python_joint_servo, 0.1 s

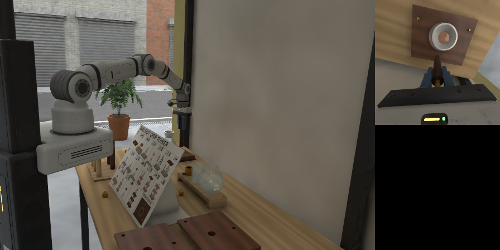R joints -4 74 43 0 63 -167, 800 54 886, 0 0 -100, 16 99 0, 23. Torso joints 599. Base. Camera -591 -984 1293, 79 57 -22, 59 -81 3
arm.servo_j([-0.074, 1.288, 0.755, -0.004, 1.099, -2.909])
arm.gripper.move(0.023)
torso.move(0.599)
base.move(0.000, 0.000, 0.000)

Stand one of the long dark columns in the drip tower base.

arm.servo_j([-0.075, 1.303, 0.736, -0.004, 1.102, -2.908])
arm.gripper.move(0.013)
